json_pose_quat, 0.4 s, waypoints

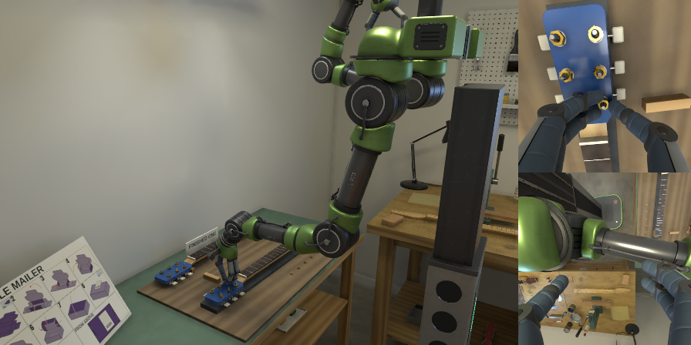R 222 -274 1747, -17 4 -98, 99 0 -17, 90, tips 0 -54 146, 12 53 147, -12 53 147. L 575 179 929, 0 0 -100, 97 -24 0, 6, tips 0 13 145, 12 -10 147, -12 -10 147. Base. Camera -215 1189 1672, 53 -81 -27, -84 -55 1
{"right": {"position": [0.222, -0.274, 1.747], "rotation": [0.076, -0.705, -0.704, 0.046], "gripper": 0.090, "thumb": [0.000, -0.054, 0.146], "index": [0.012, 0.053, 0.147], "middle": [-0.012, 0.053, 0.147]}, "left": {"position": [0.575, 0.179, 0.929], "rotation": [0.002, 0.786, 0.618, 0.001], "gripper": 0.006, "thumb": [0.000, 0.013, 0.145], "index": [0.012, -0.010, 0.147], "middle": [-0.012, -0.010, 0.147]}, "base": [0.000, 0.000, 0.000]}

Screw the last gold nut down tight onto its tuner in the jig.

{"right": {"position": [0.221, -0.274, 1.747], "rotation": [0.072, -0.705, -0.704, 0.043]}, "left": {"position": [0.573, 0.178, 0.929], "rotation": [-0.002, 0.954, 0.298, 0.000], "gripper": 0.000, "thumb": [0.000, 0.007, 0.143], "index": [0.012, -0.005, 0.145], "middle": [-0.012, -0.007, 0.145]}}
